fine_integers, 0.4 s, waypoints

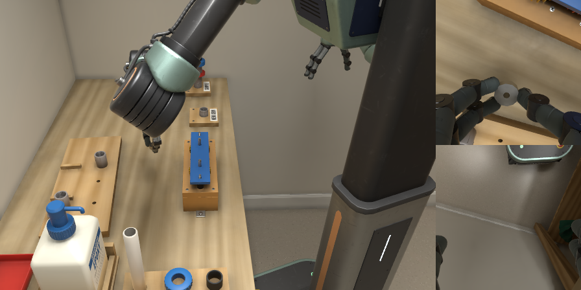R 395 -211 188, 0 0 -100, 0 100 0, 126, tips 0 -75 146, 12 74 147, -12 74 147. L 304 404 113, 2 0 -100, -100 0 -2, 16, tips 0 17 145, 12 -17 147, -12 -15 146. Base. Camera -568 579 751, 74 -31 -59, -38 -93 1
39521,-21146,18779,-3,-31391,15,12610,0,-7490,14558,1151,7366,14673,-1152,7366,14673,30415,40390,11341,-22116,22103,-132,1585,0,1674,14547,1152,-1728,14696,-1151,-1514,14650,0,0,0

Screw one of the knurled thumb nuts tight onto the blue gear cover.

39525,-21119,18787,-2,-31386,18,12610,0,-7487,14559,1152,7361,14675,-1152,7361,14675,21651,36017,12865,-25169,18509,-141,103,0,786,14248,1151,-677,14346,-1152,-915,14445,-11,2,2
